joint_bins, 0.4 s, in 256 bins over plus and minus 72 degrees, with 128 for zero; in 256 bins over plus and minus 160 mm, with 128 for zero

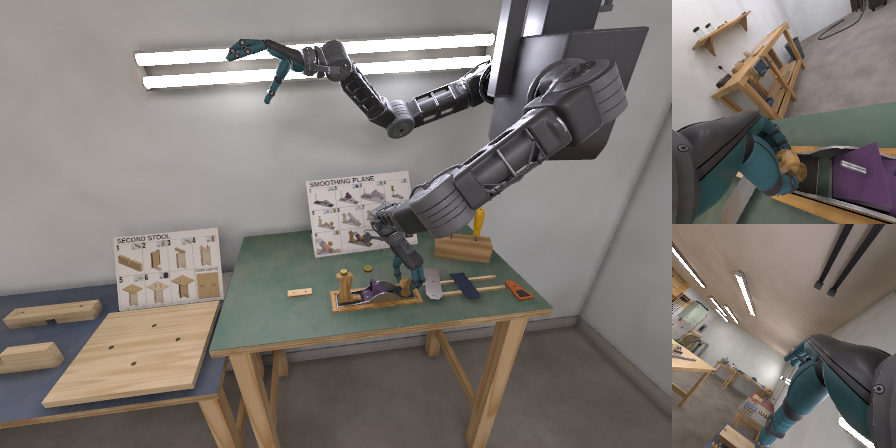R joints 67 -2 -43 78 1 -45 37, 720 127 651, 75 35 -57, 52 24 82, 96, tips 15 -12 123, 21 106 124, 4 106 125, -13 107 122. L joints 57 21 -105 85 79 -96 -150, 324 127 49, -2 0 -100, 75 -66 -2, 35, tips 15 -21 124, 24 -70 125, 6 -70 125, -10 -43 56. Torso joints 600. Base. Camera 436 903 680, 11 -87 -47, -99 -10 -5

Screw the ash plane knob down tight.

128 128 128 128 128 128 128 255 128 128 128 128 128 128 128 128 128 128 128 128 128 128 128 128 128 128 128 121 128 135 129 128 122 128 128 122 129 128 128 128 128 128 128 128
